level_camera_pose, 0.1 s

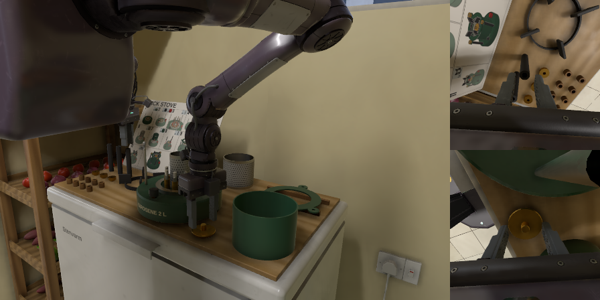R -47 355 683, 0 100 0, 76 0 65, 52. L -351 259 1085, 0 100 0, -25 0 -97, 29. Base. Camera 407, 0 25 97, 100 -2 0
R488589421500600500576500565052 L412565521500600500475500403029 B500500500

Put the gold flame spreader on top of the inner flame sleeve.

R488592421500600500576500565030
